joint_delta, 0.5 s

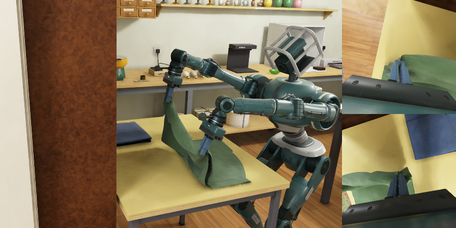R joints 115 21 -98 44 -82 96 -145, 637 -233 1059, 24 -4 -97, -22 -98 -1, 4. L joints 104 8 -106 34 -77 71 -166, 713 124 948, 40 -8 -91, -21 -98 -1, 5. Torso joints 266. Base. Camera 1627 1142 1554, -56 -76 -32, -81 58 5

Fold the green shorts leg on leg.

R500500500500500501500501 L500500500500500500500495 B500500500
